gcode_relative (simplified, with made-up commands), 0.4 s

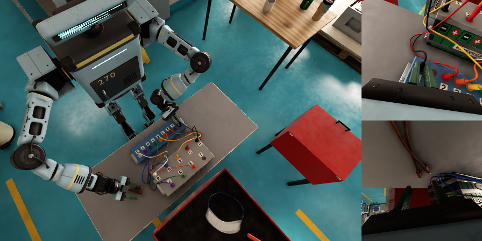R 560 -273 52, 55 43 -71, -63 78 -1, 52. L 400 148 71, 74 14 -66, 19 -98 0, 11. Base. Camera 734 -133 1149, -29 26 -92, 63 77 2

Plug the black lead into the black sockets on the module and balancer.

T1 G91 G1 X0.4 Y0.4 Z-1.8
T2 G91 G1 X0.0 Y0.0 Z0.0 A0.0 B0.0 C0.0 S0.5
